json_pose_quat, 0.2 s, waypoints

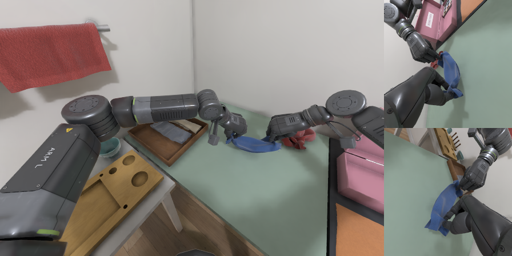R 581 -216 874, 30 3 -95, -9 100 0, 0, tips 13 38 125, 17 50 125, 7 45 63, -10 43 56, -22 42 51. L 570 -58 875, 37 2 -93, -9 100 -1, 0, tips 14 -38 125, 16 -53 126, 7 -45 62, -10 -43 56, -22 -41 51. Base. Head 12 32. Camera 172 17 1262, 73 17 -66, 20 -98 -4
{"right": {"position": [0.581, -0.216, 0.874], "rotation": [0.153, -0.047, 0.987, 0.009], "gripper": 0.000, "thumb": [0.013, 0.038, 0.125], "index": [0.017, 0.050, 0.125], "middle": [0.007, 0.045, 0.063], "ring": [-0.010, 0.043, 0.056], "little": [-0.022, 0.042, 0.051]}, "left": {"position": [0.570, -0.058, 0.875], "rotation": [0.190, -0.047, 0.981, 0.003], "gripper": 0.000, "thumb": [0.014, -0.038, 0.125], "index": [0.016, -0.053, 0.126], "middle": [0.007, -0.045, 0.062], "ring": [-0.010, -0.043, 0.056], "little": [-0.022, -0.041, 0.051]}, "base": [0.000, 0.000, 0.000], "head": [0.202, 0.550]}

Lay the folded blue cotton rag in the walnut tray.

{"right": {"position": [0.580, -0.212, 0.874], "rotation": [0.153, -0.044, 0.987, 0.009], "thumb": [0.018, 0.066, 0.113], "index": [0.022, 0.023, 0.111], "middle": [0.007, 0.044, 0.063], "ring": [-0.010, 0.044, 0.055], "little": [-0.021, 0.041, 0.052]}, "left": {"position": [0.570, -0.054, 0.875], "rotation": [0.190, -0.045, 0.981, 0.003], "thumb": [0.018, -0.068, 0.112], "index": [0.022, -0.026, 0.112]}}
